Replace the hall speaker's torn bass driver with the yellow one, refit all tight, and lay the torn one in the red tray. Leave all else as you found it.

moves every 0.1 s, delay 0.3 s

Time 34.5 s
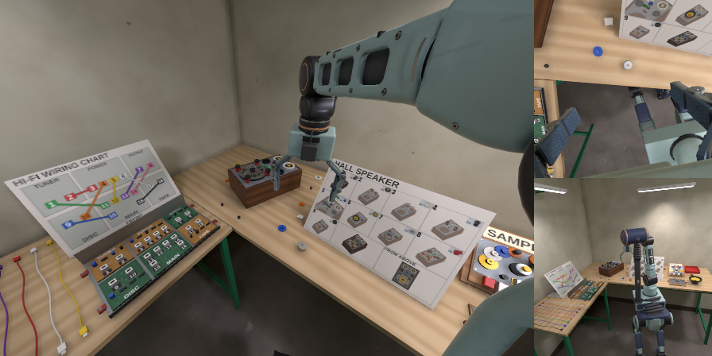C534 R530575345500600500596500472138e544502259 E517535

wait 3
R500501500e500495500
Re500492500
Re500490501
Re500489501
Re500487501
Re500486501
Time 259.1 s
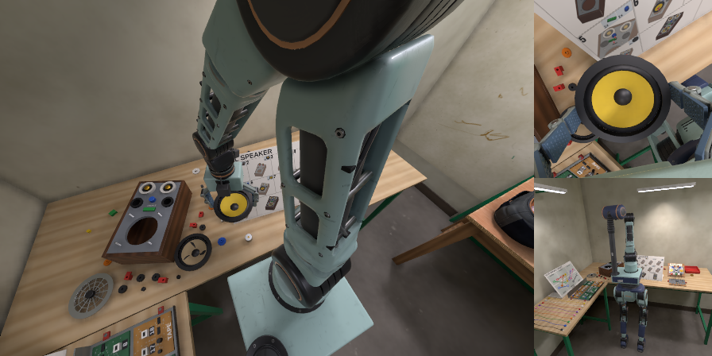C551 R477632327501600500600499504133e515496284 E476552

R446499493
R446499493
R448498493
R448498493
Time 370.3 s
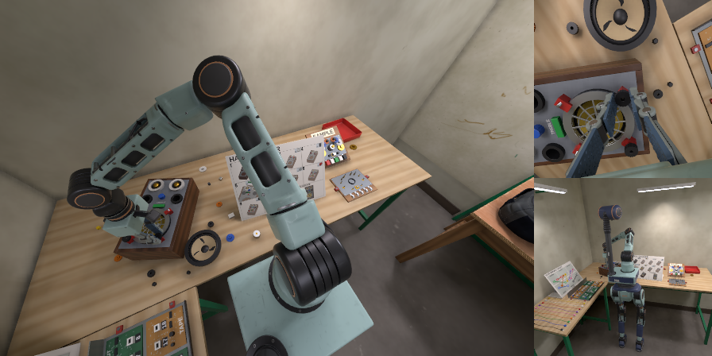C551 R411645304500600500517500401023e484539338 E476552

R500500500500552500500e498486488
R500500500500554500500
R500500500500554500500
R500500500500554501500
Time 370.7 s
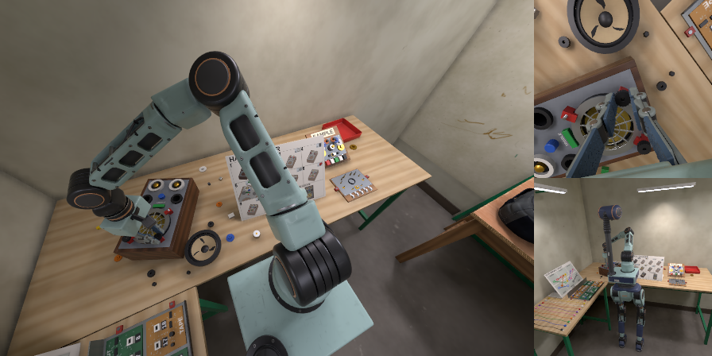C551 R411645304500600500484500401023e484536336 E476552

R500500500500554501500
R500500500500554500500e497487485
R500499499500554500500
R500499499500553501500
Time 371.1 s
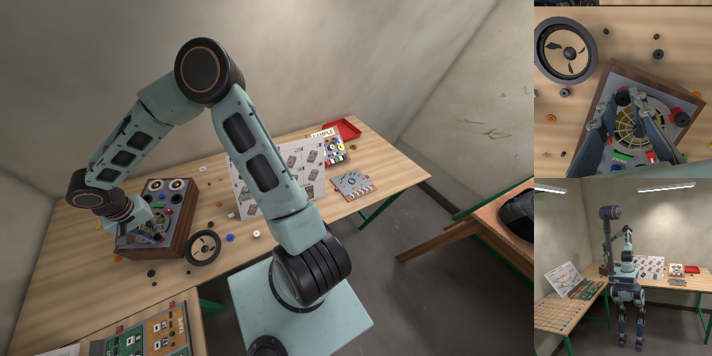C551 R411645305500600500417500444023e482530329 E476552

R500499499500554501500
R500499499500553500500
R499499499500554500500
R499499500500553500500
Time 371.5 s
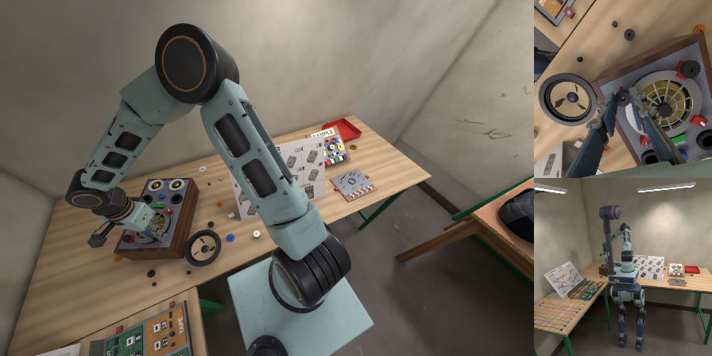C552 R412646304500600500401500512023e481524322 E476552

R499499500500554500500
R499499500500554500500e496493484
R499499500500554500500
R499499500500554500500
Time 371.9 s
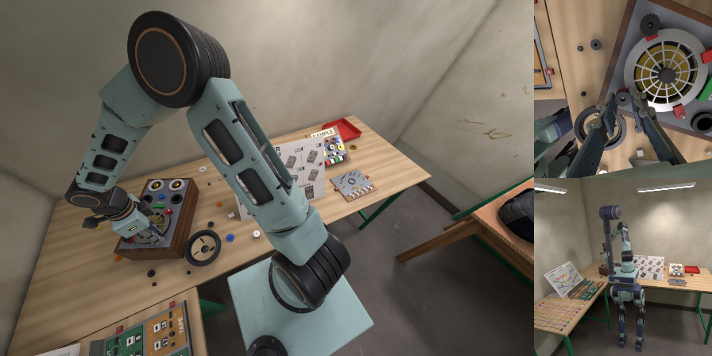C551 R412646305500600500448500586023e479520313 E476552

R499499500500554500500
R499499500500554500500
R499499500500554500500
R499499500500554500500
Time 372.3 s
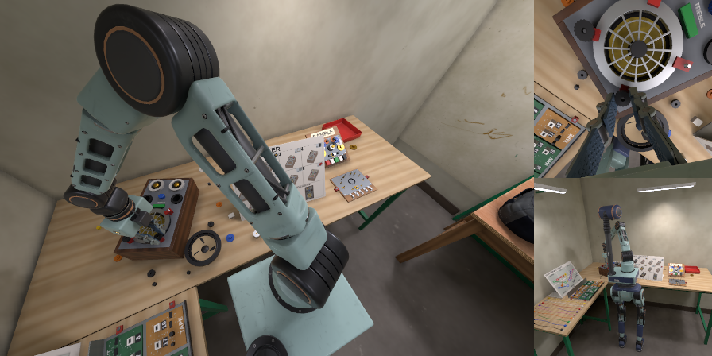C551 R412646304500600500527500596023e477517306 E476552

R499499500500554500500
R500499501500554500500
R500499501500554500500
R500499501500554500500e498498486
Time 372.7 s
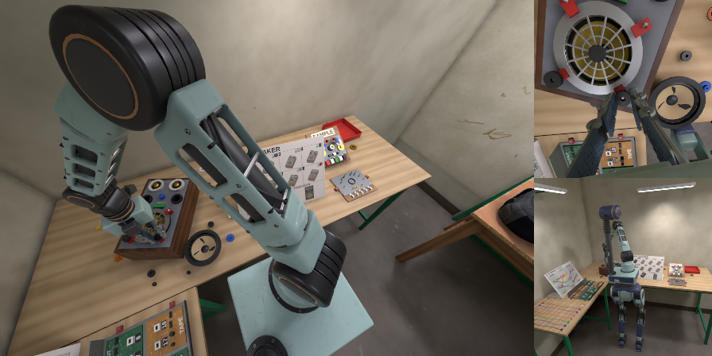C551 R412646304500600500588500547023e475515298 E476552

R500499500501554500500
R500499500501554500500
R500498500500554500500
R500498500500554500500
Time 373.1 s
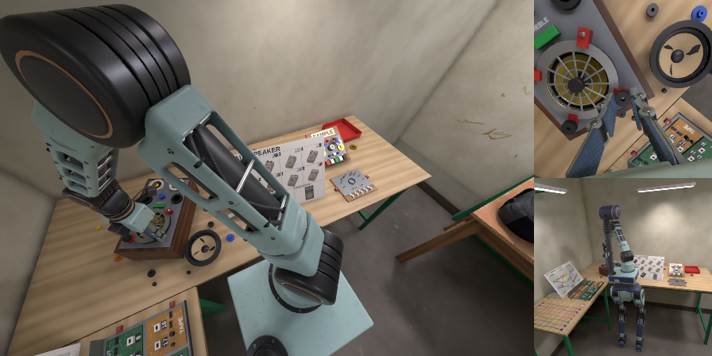C551 R412646305500600499595500468023e473514292 E476552

R500498500500553500500
R500498500500551500500
R500498500500532500500
hold
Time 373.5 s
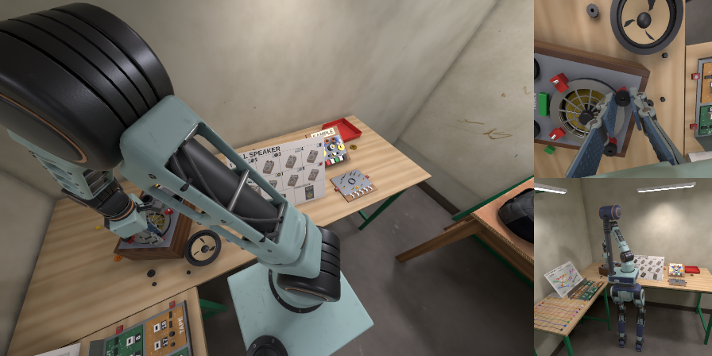C551 R412646305500600500542500409023e471514284 E476552

hold
hold
hold
hold
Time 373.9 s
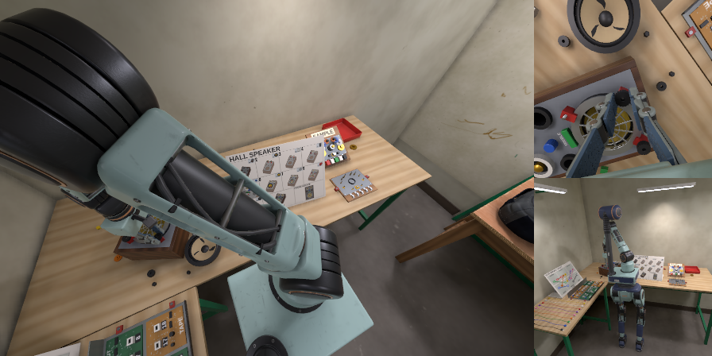C551 R412646305500600500494500400023e470514280 E476552

R501497500
R501496500
hold
hold
R501496500500500500510
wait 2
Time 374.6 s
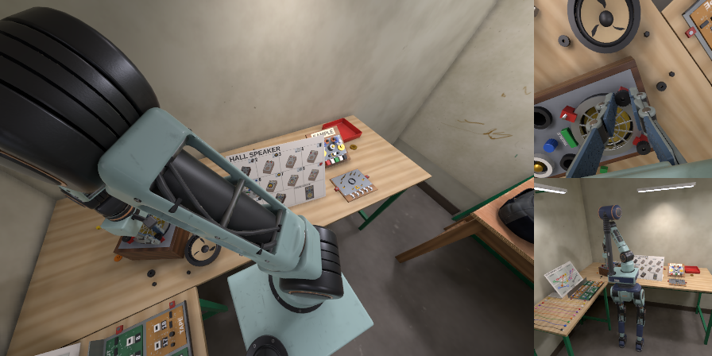C551 R412646305500600500495500400023e470514280 E476552

hold
R500501500500488500500
R500501499500467500500
R500500500500452500500
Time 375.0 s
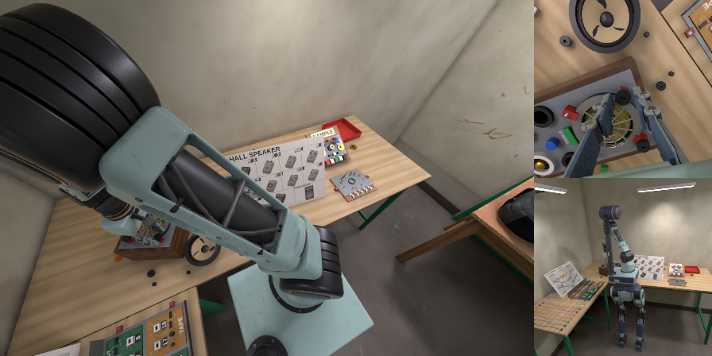C551 R412645305500600500495500400033e470514280 E476552

R500500501500447500500e505499519
R500500500500446500500
R500500500500446500500
R500500500500447500500
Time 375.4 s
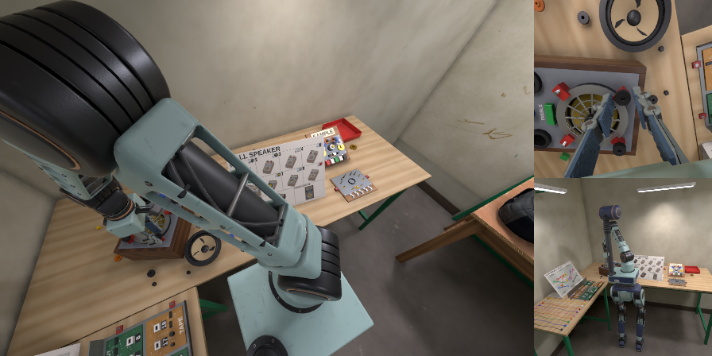C551 R412645305500600500536500407033e471514283 E476552

R500500500500447500500
R500501500500447500500
R500501500500446500500
R500500500500446500500
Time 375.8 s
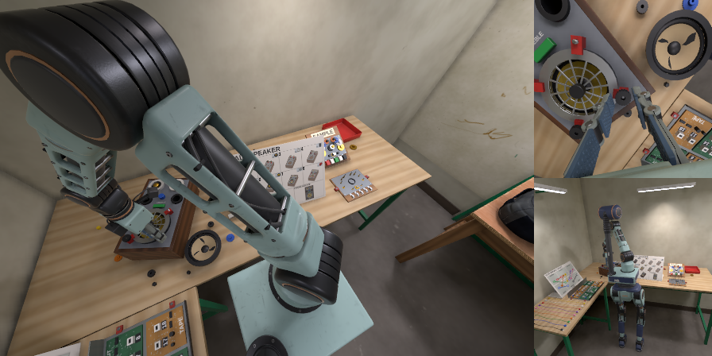C551 R412645305500600500596500473033e473514291 E476552

R500500500500447500500
R500500500501447500500e505504519
R500500500501446499500
R501500500500446499500
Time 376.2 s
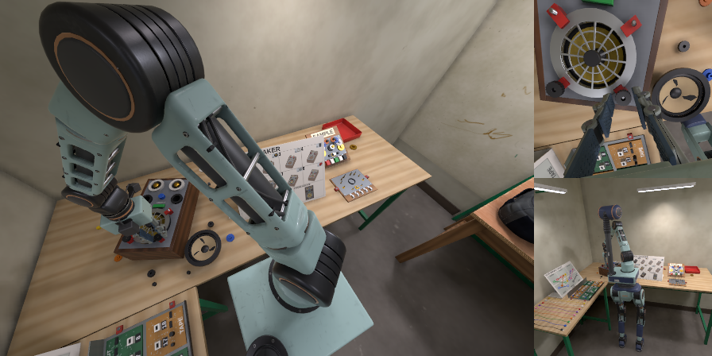C551 R412645305499600500586501551033e475514298 E476552

R500500500500446500500
R500500500500446500500
R500500500500446500500
R500501500500447500500
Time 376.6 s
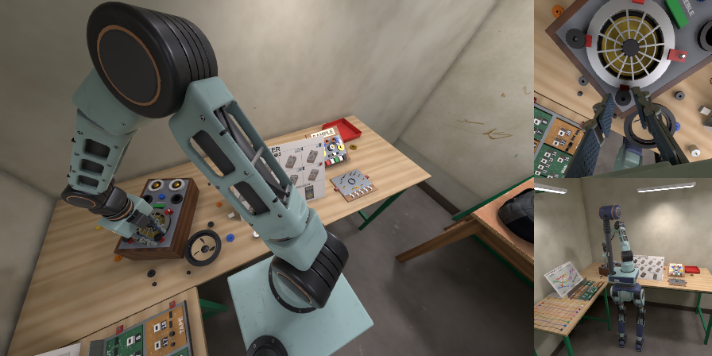C551 R412645305500600500522500598033e477516305 E476552

R500501500500447499500
R500500500500446499500
R500500500500446500500
R500500500500446500500e506512521
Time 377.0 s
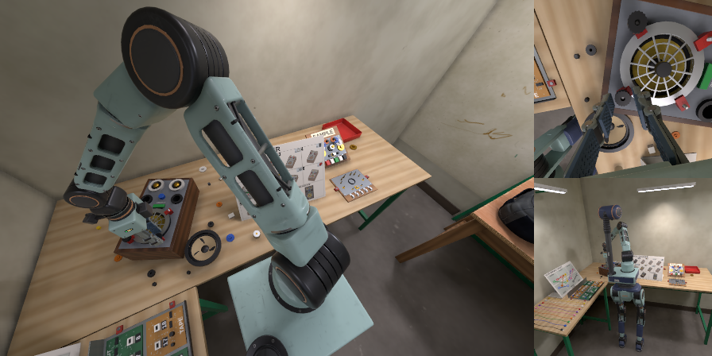C551 R412645304500600500444500583033e479519313 E476552

R500500500500446500500
R500501500500447500500
R500501499500447500500
R500500500500446500500
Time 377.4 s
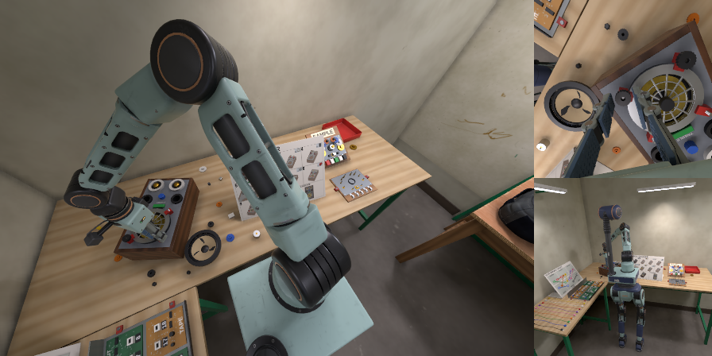C551 R412645304500600500401500516033e481524321 E476552

R500500501500447500500
R500500500500446500500e504517518
R500501499500446500500
R500501500500446500500
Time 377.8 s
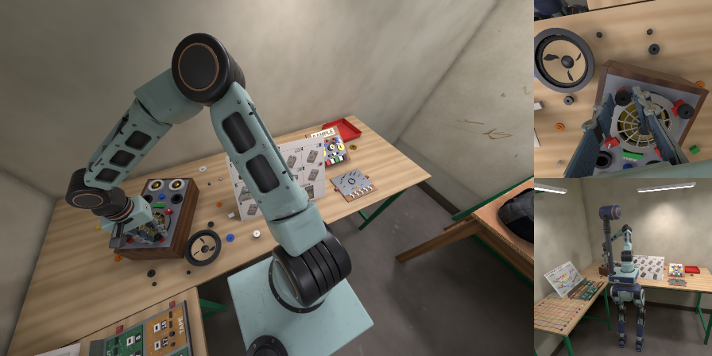C551 R412645304500600500420500440033e483529329 E476552

R500500500500447500500
R500500500500459500500
R500500500500480500500
hold
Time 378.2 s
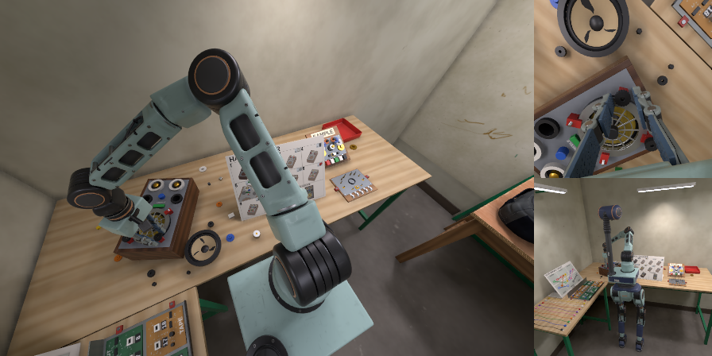C551 R412645304500600500479500402033e484536336 E476552

hold
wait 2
R500501500
R500502500
hold
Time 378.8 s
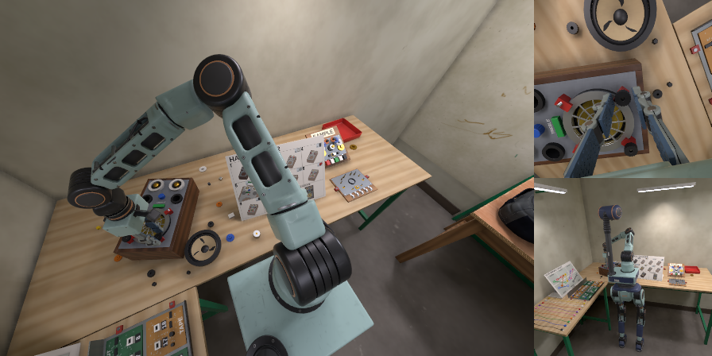C551 R412645304500600500517500401033e485539338 E476552

hold
hold
R500500500500500500480
hold
hold
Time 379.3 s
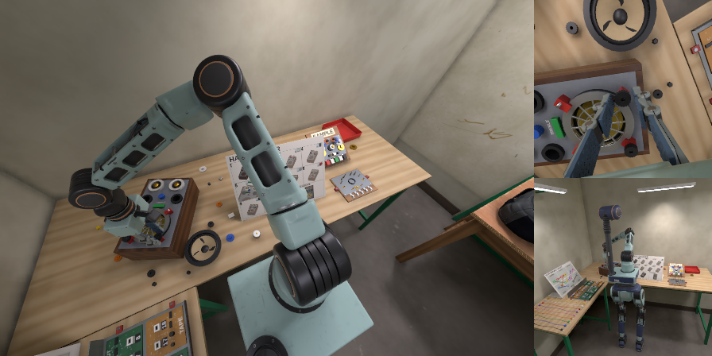C551 R411645304500600500517500401033e485539338 E476552

hold
hold
hold
R500500500500512500500e499499499
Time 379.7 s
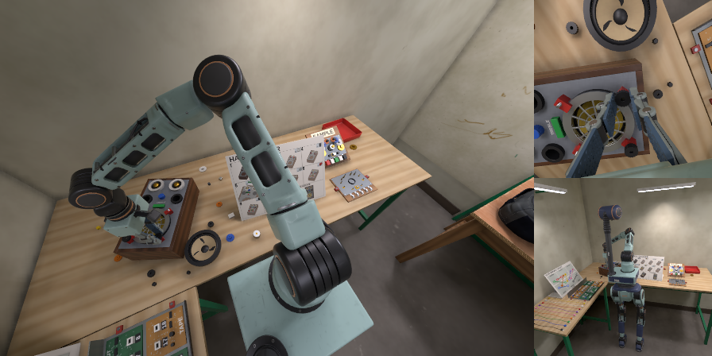C551 R411645304500600500517500401023e485539338 E476552

R500500500500534500500
R500500500500549500500
R500500500500553500500
R500500500500554500500
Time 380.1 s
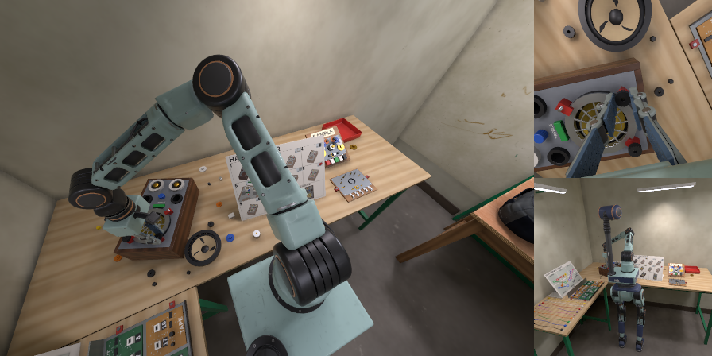C551 R411646304500600500503500400022e485539338 E476552

R500500500500554500500e497487486
R500500500500554500500
R500500500500554500500
R500500500500554500500
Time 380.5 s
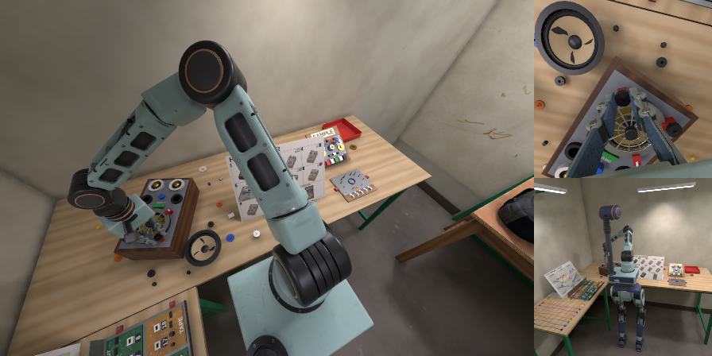C551 R411646304500600500438500421022e483532332 E476552

R500500500500554500500
R500499500500554500500
R500499500500554500500
R500499500500554500500
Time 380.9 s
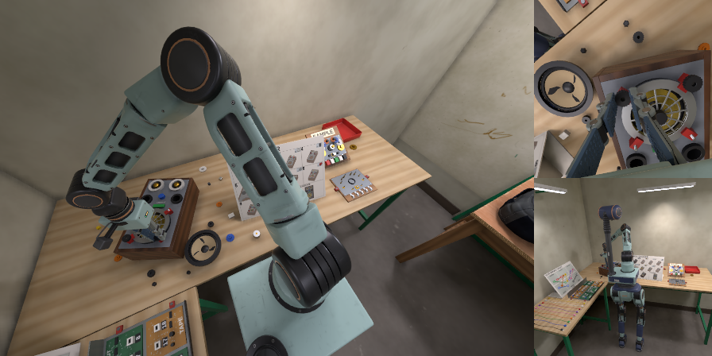C551 R412646305500600500400500501022e482526325 E476552

R499499500500553500500e496491484
R499499500500553500500
R499499500500554500500
R499499500500554500500
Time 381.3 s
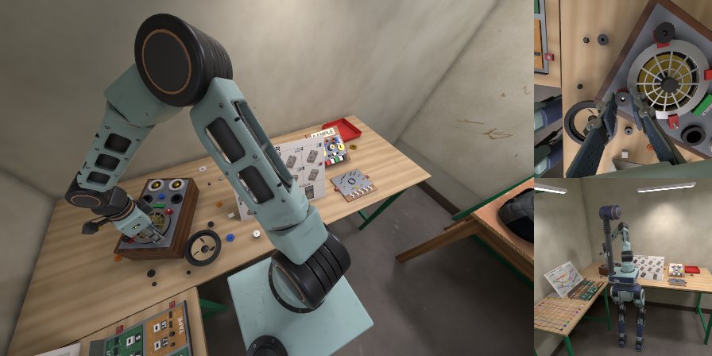C551 R412646305500600500433500574022e480521317 E476552

R499499500500554500500
R499499500500554500500
R499499500500554500500
R499499500500554500500
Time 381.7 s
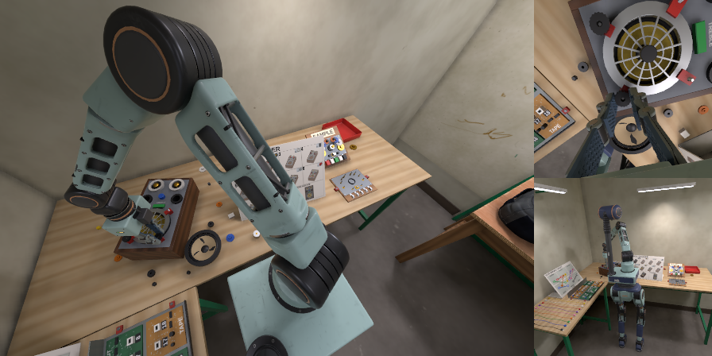C551 R412646305500600500507500600022e478518309 E476552

R499499500500553500500
R499499500500554500500e497497486
R499499500500554500500
R499499500500554501500
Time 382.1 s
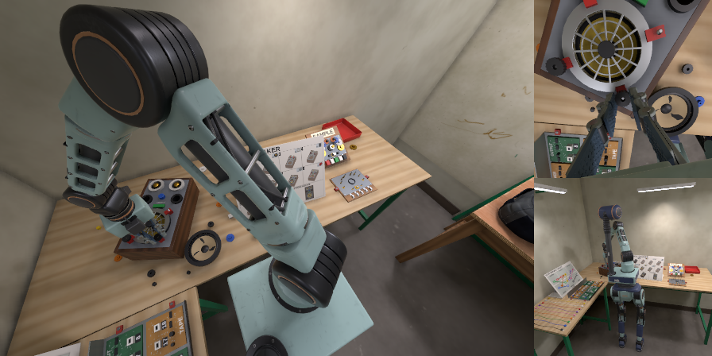C551 R412646304500600500577500564022e475516301 E476552

R499499500500554501500
R500499500500554500500
R500499500500554500500
R500499500500554500500
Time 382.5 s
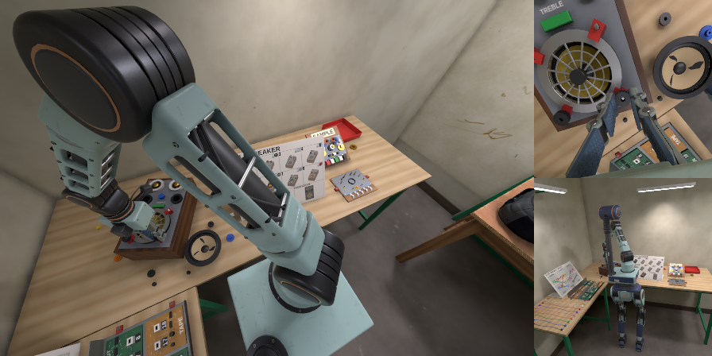C551 R412646305500600500599500487022e474515294 E476552

R500499500500554500500
R500499500501554500500
R500499500501555500500
R500499500500544500500
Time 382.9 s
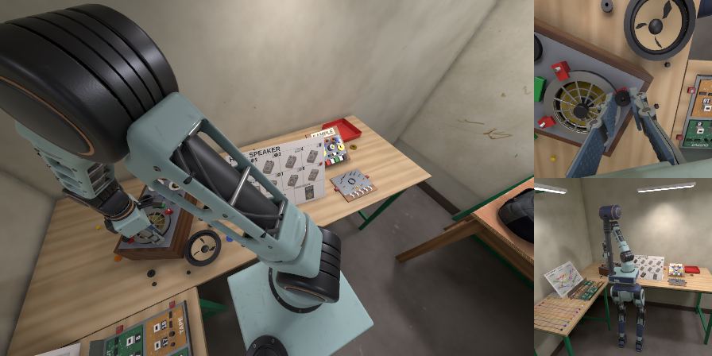C551 R412646305500600499559499419022e472514287 E476552

R500499500500522500500
hold
hold
hold
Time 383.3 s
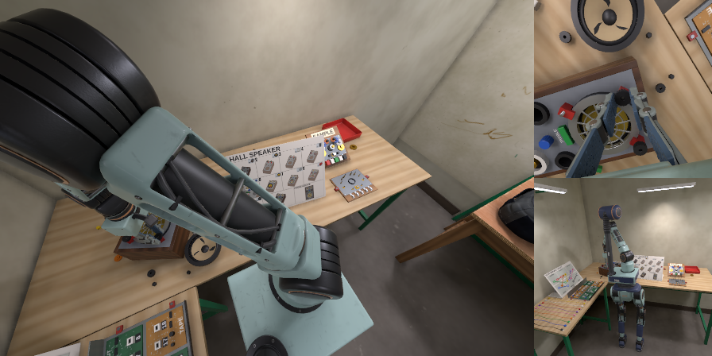C551 R412646305500600500497500400023e470515281 E476552

hold
R501498500
hold
hold
R501498500500500500510
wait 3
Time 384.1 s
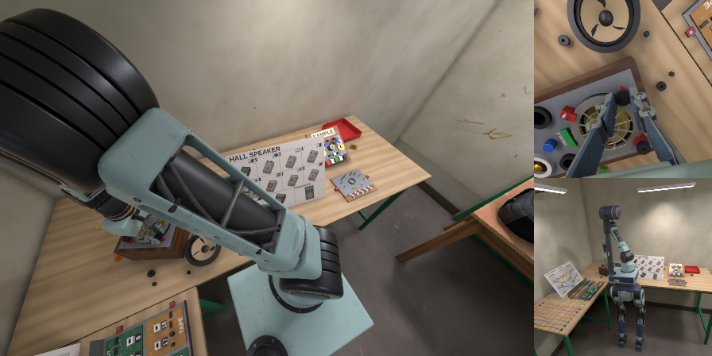C551 R412646305500600500495500400023e470514280 E476552

R500500500500490500500
R500500500500472500500e503499511
R500500500500459500500
R500500500500454500500
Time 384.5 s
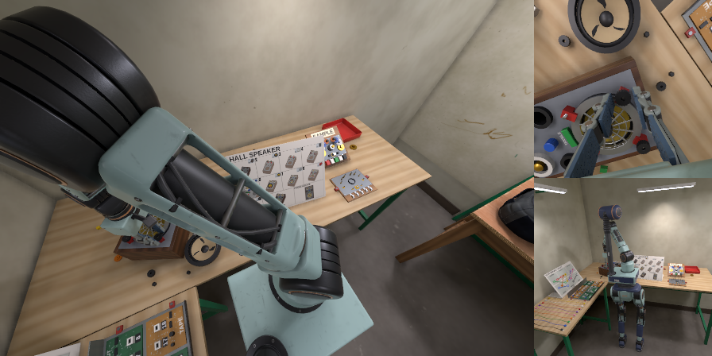C551 R412645305500600500495500400033e470514280 E476552

R500500500500464500500
R500500500500482500500
hold
hold
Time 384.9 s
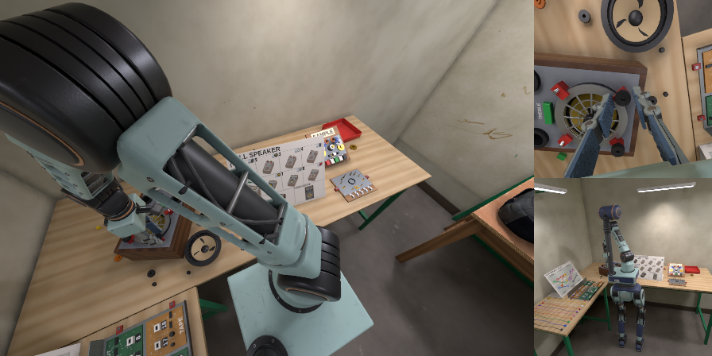C551 R412646304500600500547500412033e471514285 E476552

hold
hold
hold
R500501500
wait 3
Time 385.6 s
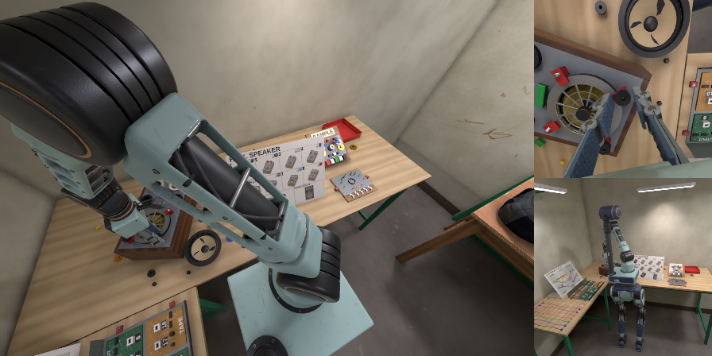C551 R412646305500600500560500420033e472514287 E476552

R500500500500500500480
hold
hold
hold
hold
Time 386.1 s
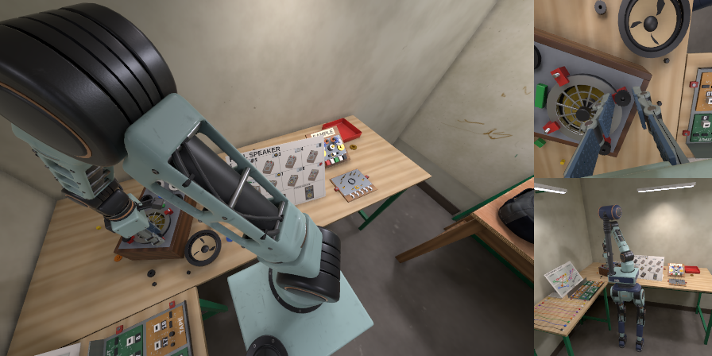C551 R412646305500600500560500420033e471514287 E476552

hold
R500500500500511500500
R500500500500529500500
R500500500500543500500
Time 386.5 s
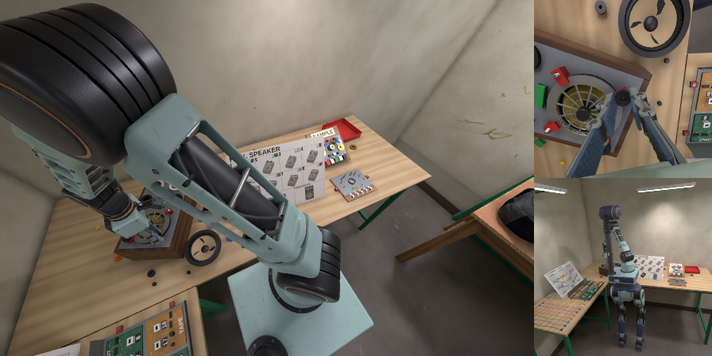C551 R412646305500600500560500420023e471514287 E476552

R500500500500548500500
R500500500500537500500
R500500500500519500500
hold
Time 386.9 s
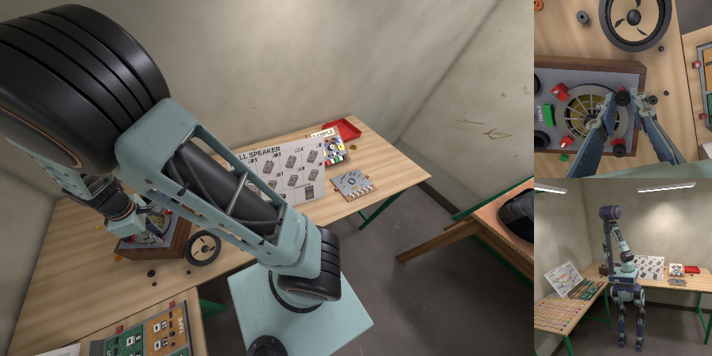C551 R412646305500600500527500404023e471514283 E476552

hold
R500500500500501500510
hold
hold
